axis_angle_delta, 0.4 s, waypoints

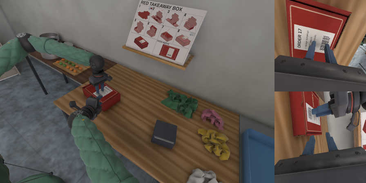R 661 -111 942, 81 48 -34, 33 12 94, 33. L 741 3 896, -4 0 -100, -100 -1 4, 27. Base. Camera 394 -572 1475, 60 45 -66, 66 -75 8

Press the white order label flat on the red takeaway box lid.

right position: 0.2 -0.8 0.2; rotation: -0.30 0.95 0.00 1.0
left position: -0.6 0.0 -1.7; rotation: 0.02 -1.00 0.01 6.1
base: 0.0 0.0 0.0
